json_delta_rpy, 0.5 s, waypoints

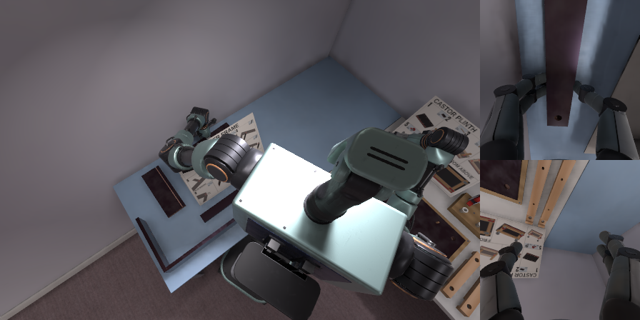R 601 -232 338, 41 16 -90, -14 98 11, 119, tips 0 -69 145, 12 68 147, -12 67 147. L 324 575 17, 0 0 -100, -31 -95 0, 36, tips 0 27 145, 12 -26 146, -12 -26 147. Base. Camera -133 82 1195, 35 21 -91, 53 -85 1

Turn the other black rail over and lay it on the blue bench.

{"right": {"position": {"x": -5.0, "y": 9.6, "z": -2.7}, "rotation": {"roll": 3.3, "pitch": -0.3, "yaw": 0.0}, "grip": 0.82, "thumb": {"thumb_x": 0.0, "thumb_y": 10.5, "thumb_z": 0.0}, "index": {"index_x": 0.0, "index_y": -9.5, "index_z": 0.0}, "middle": {"middle_x": 0.0, "middle_y": -9.5, "middle_z": 0.0}}, "left": {"position": {"x": 0.2, "y": 0.3, "z": 8.9}, "grip": 0.16, "thumb": {"thumb_x": 0.0, "thumb_y": -38.7, "thumb_z": -20.6}, "index": {"index_x": 0.0, "index_y": 32.9, "index_z": -14.1}, "middle": {"middle_x": 0.0, "middle_y": 33.0, "middle_z": -14.0}}}
